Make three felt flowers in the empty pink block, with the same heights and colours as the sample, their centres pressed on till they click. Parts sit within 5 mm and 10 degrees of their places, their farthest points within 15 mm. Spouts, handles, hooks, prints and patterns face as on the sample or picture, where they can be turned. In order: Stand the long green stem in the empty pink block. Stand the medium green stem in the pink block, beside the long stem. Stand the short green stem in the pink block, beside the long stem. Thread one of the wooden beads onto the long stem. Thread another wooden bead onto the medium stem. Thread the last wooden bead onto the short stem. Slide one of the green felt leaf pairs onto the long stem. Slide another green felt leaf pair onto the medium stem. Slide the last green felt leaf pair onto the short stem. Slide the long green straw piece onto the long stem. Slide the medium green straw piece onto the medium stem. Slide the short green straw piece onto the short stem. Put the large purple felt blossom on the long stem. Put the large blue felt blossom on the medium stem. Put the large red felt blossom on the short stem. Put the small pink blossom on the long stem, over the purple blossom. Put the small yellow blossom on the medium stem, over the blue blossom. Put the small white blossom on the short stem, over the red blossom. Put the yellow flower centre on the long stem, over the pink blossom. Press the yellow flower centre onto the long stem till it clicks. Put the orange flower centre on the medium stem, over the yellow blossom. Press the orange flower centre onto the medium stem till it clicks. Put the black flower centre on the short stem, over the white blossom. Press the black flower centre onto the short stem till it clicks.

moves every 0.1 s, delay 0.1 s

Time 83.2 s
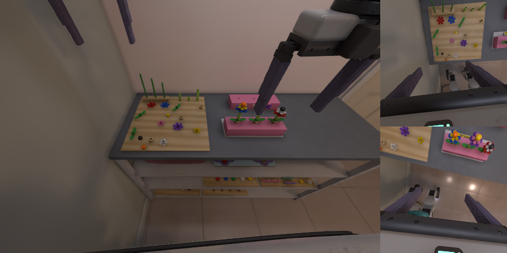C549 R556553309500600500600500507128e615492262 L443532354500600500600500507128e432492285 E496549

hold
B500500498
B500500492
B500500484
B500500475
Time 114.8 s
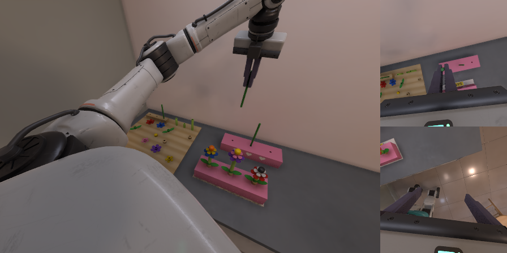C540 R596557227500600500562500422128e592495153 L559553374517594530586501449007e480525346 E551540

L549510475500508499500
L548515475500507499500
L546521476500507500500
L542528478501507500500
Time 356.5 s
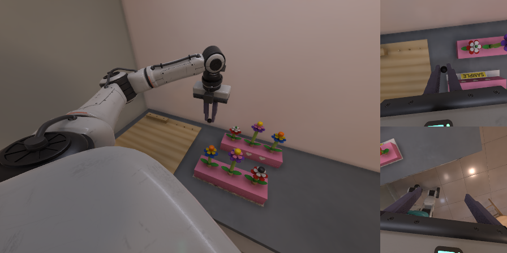C540 R596556227500600500562500422128e592494153 L526591373508598519592500460019e446544349 E551540

L552492502501507500500
L550496501501506499500
L543500501501505499500
L534503501500503499500
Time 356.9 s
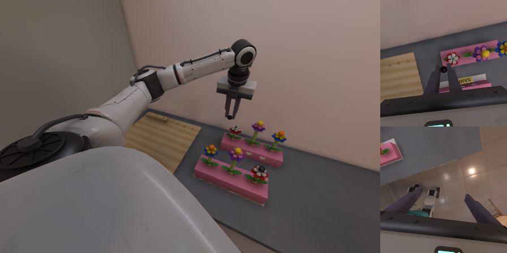C540 R596556227500600500562500422128e591494153 L548588373510598518587500451019e468543350 E551540

L522506501500502499500
L511507501
L504505501
hold
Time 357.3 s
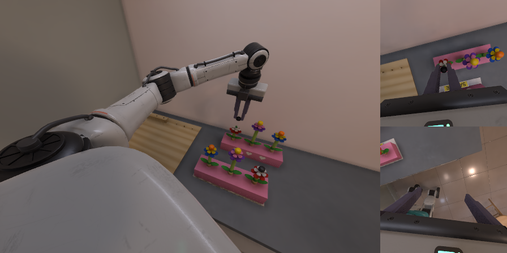C540 R596556227500600500562500422128e591494153 L556591374511598518586500449019e477543348 E551540

hold
hold
L500507500
L500515500
L500519501501500500500
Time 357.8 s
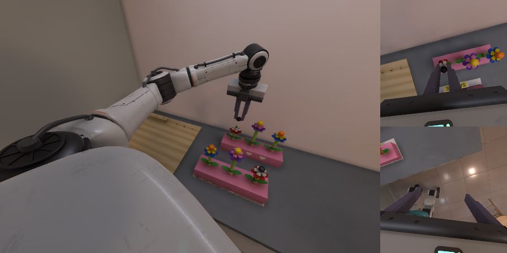C540 R596556227500600500562500422128e591494153 L557592374511598518586500449019e477544348 E551540

L500519501
L500515500
L500511500
L500508500
